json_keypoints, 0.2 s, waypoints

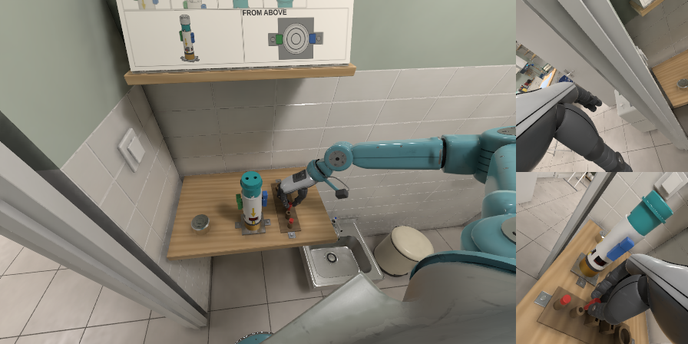R 400 -303 91, 0 0 -100, 53 84 0, 6, tips 15 33 125, 21 55 126, 4 53 125. L 284 292 509, 0 0 -100, -100 0 0, 96, tips 15 12 123, 21 -106 124, 4 -106 125. Base. Head -28 45. Camera 126 -39 604, 62 -33 -71, -47 -88 0
{"right": {"points": [400.0, -303.5, 211.2, 393.2, -314.2, 91.2, 407.0, -292.3, 91.2], "thumb": [14.5, 33.1, 124.6], "index": [21.3, 54.7, 126.2], "middle": [4.2, 53.2, 125.1]}, "left": {"points": [284.2, 292.4, 628.5, 226.2, 292.5, 508.5, 342.2, 292.5, 508.5], "thumb": [15.2, 12.0, 123.1], "index": [21.2, -105.7, 124.2], "middle": [4.1, -106.2, 125.3]}, "base": [0.0, 0.0, 0.000], "head": [-0.494, 0.790]}

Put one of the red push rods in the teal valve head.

{"right": {"points": [402.6, -296.8, 260.3, 396.4, -304.3, 140.3, 407.7, -287.8, 140.3], "thumb": [16.3, 43.0, 121.8], "index": [21.0, 45.9, 123.0], "middle": [4.4, 51.3, 124.2]}, "left": {"points": [284.2, 292.5, 628.5, 226.2, 292.6, 508.5, 342.2, 292.5, 508.5]}, "base": [0.1, -0.1, 0.000], "head": [-0.493, 0.788]}
